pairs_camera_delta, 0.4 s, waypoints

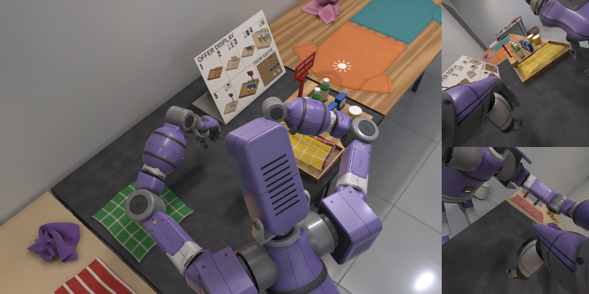R 114 77 1393, 3 64 77, -67 59 -46, 28, tips 15 25 125, 21 68 125, 4 68 126, -12 69 122. L -38 -17 1471, 3 64 77, -67 59 -46, 24, tips 15 -27 124, 21 -67 125, 4 -67 125, -12 -67 121. Base. Camera 1256, -3 -64 -77

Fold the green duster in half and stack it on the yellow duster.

R: position x=+1 y=+0 z=+0 thumb thumb_x=+0 thumb_y=+0 thumb_z=+0 index index_x=+0 index_y=+0 index_z=+0 middle middle_x=+0 middle_y=+0 middle_z=-1 ring ring_x=+0 ring_y=+0 ring_z=+0 | L: position x=+1 y=+0 z=+0 grip=+1 thumb thumb_x=+0 thumb_y=+0 thumb_z=+0 index index_x=+0 index_y=+0 index_z=+0 middle middle_x=+0 middle_y=+0 middle_z=+0 ring ring_x=+0 ring_y=+0 ring_z=+0 | base forward=+0 left=+28 turn_left=-0.1
